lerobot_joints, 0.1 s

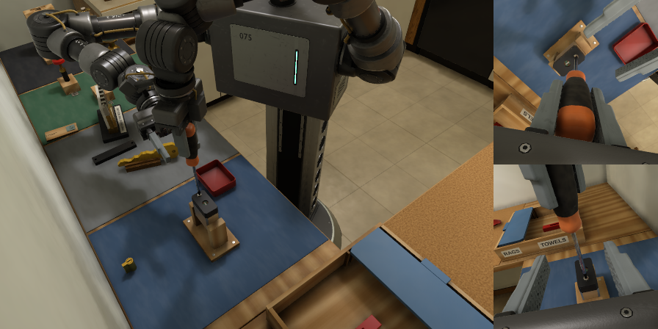R joints 98 49 -100 138 -11 -27 -81, 479 -45 1136, 48 84 -26, 87 -49 0, 60. L joints 142 -7 -125 82 -57 56 -82, 506 2 1192, 1 0 -100, -99 -16 -1, 29. Torso joints 720. Base. Camera 920 370 1689, -60 -35 -72, -46 89 -4
{"right_j1.pos": 98.2, "right_j2.pos": 48.5, "right_j3.pos": -100.0, "right_j4.pos": 137.6, "right_j5.pos": -10.5, "right_j6.pos": -27.0, "right_j7.pos": -81.4, "right_grip.pos": 54, "left_j1.pos": 141.9, "left_j2.pos": -6.5, "left_j3.pos": -124.5, "left_j4.pos": 81.6, "left_j5.pos": -56.6, "left_j6.pos": 56.4, "left_j7.pos": -81.7, "left_grip.pos": 26, "t1.pos": 719.5, "forward.pos": 0.0, "left.pos": 0.0, "turn_left.pos": 0.0}

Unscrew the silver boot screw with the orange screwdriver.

{"right_j1.pos": 98.3, "right_j2.pos": 48.5, "right_j3.pos": -100.0, "right_j4.pos": 137.5, "right_j5.pos": -10.6, "right_j6.pos": -26.9, "right_j7.pos": -81.3, "right_grip.pos": 54, "left_j1.pos": 138.7, "left_j2.pos": -5.6, "left_j3.pos": -119.6, "left_j4.pos": 79.5, "left_j5.pos": -65.3, "left_j6.pos": 54.0, "left_j7.pos": -57.3, "left_grip.pos": 0, "t1.pos": 719.3, "forward.pos": 0.0, "left.pos": 0.0, "turn_left.pos": 0.0}
